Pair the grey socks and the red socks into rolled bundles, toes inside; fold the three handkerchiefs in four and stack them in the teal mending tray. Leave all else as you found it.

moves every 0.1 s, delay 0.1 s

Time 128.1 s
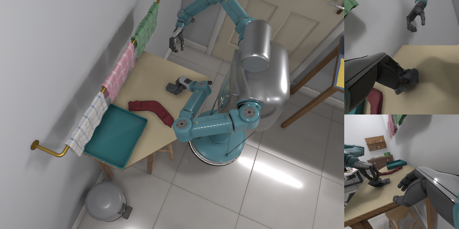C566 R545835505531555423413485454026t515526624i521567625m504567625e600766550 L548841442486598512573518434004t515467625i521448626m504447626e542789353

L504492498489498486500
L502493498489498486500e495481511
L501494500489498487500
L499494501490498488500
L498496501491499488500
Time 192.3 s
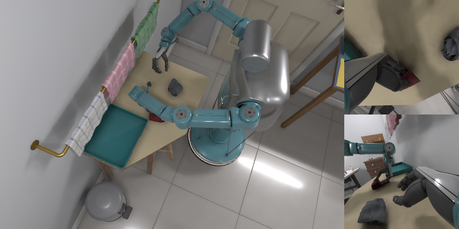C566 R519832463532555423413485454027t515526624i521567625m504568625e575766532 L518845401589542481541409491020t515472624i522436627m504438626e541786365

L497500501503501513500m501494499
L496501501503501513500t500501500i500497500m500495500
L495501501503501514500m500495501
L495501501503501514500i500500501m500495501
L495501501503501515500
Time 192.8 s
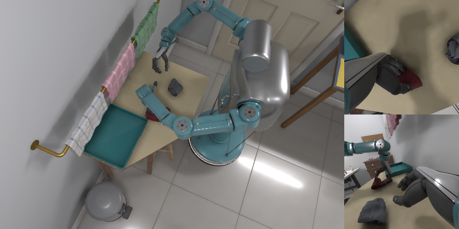C566 R519832463532555423413485454027t515526624i521567625m504568625e575766531 L516845402576563482561422486040t515481624i521426625m504426624e541785352

L495501501504502515500
L495500501504502515500m500498501
L496499501504502515500
L497499502504502515500m500501500
L497499501504502515500m500503500
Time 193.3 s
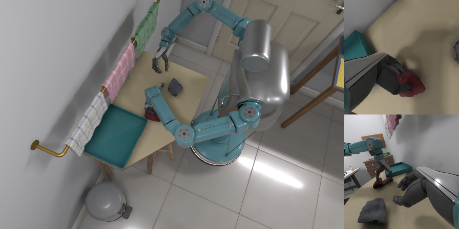C566 R519832463532555423413485454027t515526624i521567625m504568625e575766532 L513846403555582485579443479042t515481624i521426626m504422626e543785342

L498499501504502516500
L499498501504502516500m500502500e506498482
L500497501504502516500
L500497500505502515500
L501498500505502515500
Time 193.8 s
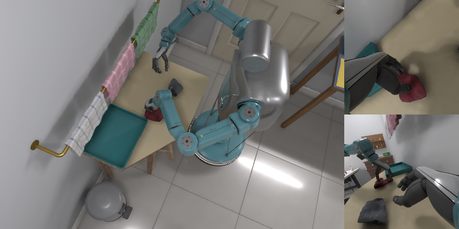C566 R519832463532555423413485454027t515526624i521567625m504568625e575766532 L511845404528595491591470472040t515481624i521426626m504425626e546784333

L502498499505502515500
L502498499505502515500
L502498500505502515500t500499501
L502498500504501514500
L502499500503500509500
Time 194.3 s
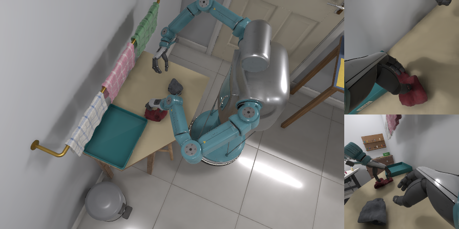C566 R519832463532555423413485454027t515526624i521567625m504568625e575766532 L510844404501600500594499467040t515481624i521426626m504425626e552787325

hold
hold
hold
L500496499500501502500
L501491498501502505500
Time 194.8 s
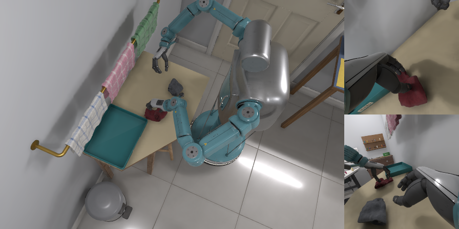C566 R519832463532555423413485454027t515526624i521567625m504568625e575766532 L511844404493600503594507467039t515480625i521426626m504425626e553789323

L502489497502502506500t500500499
L503489497503502506500
L502489497502501506500e505495492
L501490498502501506500t500501500
L501493499
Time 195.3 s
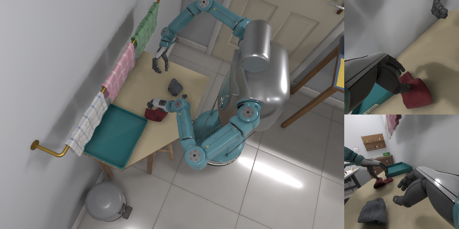C566 R519832463532555423413485454027t515526624i521567625m504568625e575766532 L511838403482598507592519465039t515480624i521426626m504425626e556788319

hold
hold
hold
hold
hold
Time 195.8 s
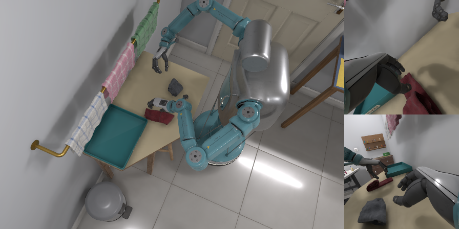C566 R519832463532555423413485454027t515526624i521567625m504568625e575766532 L511837403481598508591521464040t515481624i521426626m504425626e556787318

hold
hold
hold
hold
hold
